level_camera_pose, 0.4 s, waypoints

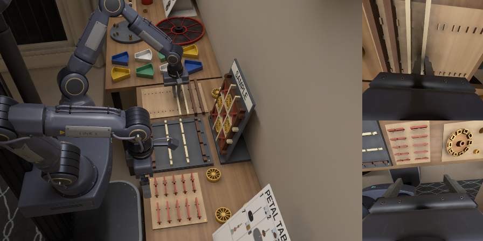R -128 834 585, 0 100 0, 13 0 -99, 110. L -52 1049 1190, 0 100 0, -99 0 -13, 7. Base. Camera 1073, -2 72 70, 100 3 0
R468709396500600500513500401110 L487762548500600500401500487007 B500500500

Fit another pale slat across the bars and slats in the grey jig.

L487754545500600500401500487000
